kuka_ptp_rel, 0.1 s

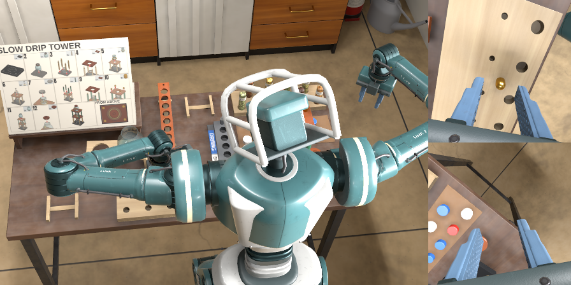R joints 110 72 -114 97 -85 84 -121, 438 -418 220, -1 0 -100, -58 -81 0, 44. L joints 69 77 -96 139 -113 76 -21, 269 268 108, -1 -2 -100, -100 -7 1, 40. Torso joints 413. Base. Camera -739 278 1708, 58 -9 -81, -12 -99 3

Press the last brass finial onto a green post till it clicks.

R: PTP_REL {A1 -0.03, A2 -0.03, A3 -0.01, A4 -0.06, A5 0.02, A6 -0.02, A7 -0.04}
L: PTP_REL {A1 -0.89, A2 0.69, A3 -0.58, A4 -0.69, A5 -0.98, A6 -1.29, A7 -0.89}
